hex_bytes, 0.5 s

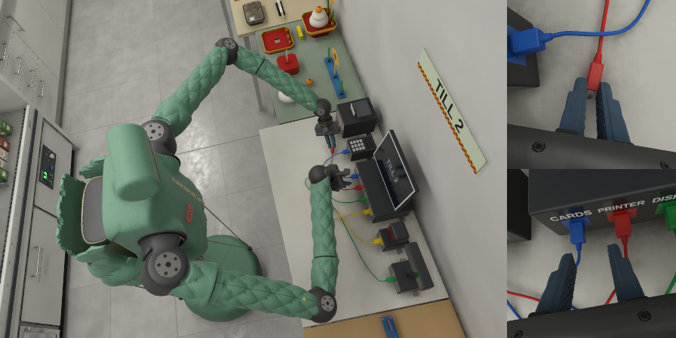R 194 1529 707, 60 76 24, 27 8 -96, 34. L 154 1590 922, 21 85 -49, -93 33 16, 12. Base. Camera 2468, -13 88 45, 99 15 0

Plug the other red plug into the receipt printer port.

6F92676F5D405CF760B1D7C796D53291DA0A9BCFFF800800800
